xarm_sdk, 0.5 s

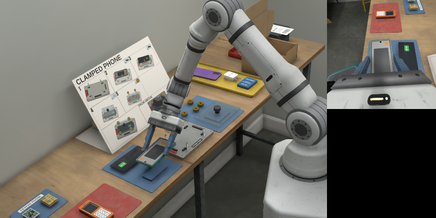R 555 -63 79, 22 68 -70, 95 -31 0, 70. Base. Camera 68 1346 1175, 26 -81 -53, -96 -26 -7
arm.set_servo_cartesian([555.5, -63.4, 79.1, 179.9, -45.3, 71.9])
arm.set_gripper_position(538)
base.move(0.0, 0.0, 0.0)

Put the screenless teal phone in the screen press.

arm.set_servo_cartesian([515.5, -178.4, 86.1, 179.9, -45.4, 68.2])
arm.set_gripper_position(470)
base.move(0.1, 0.0, 0.0)
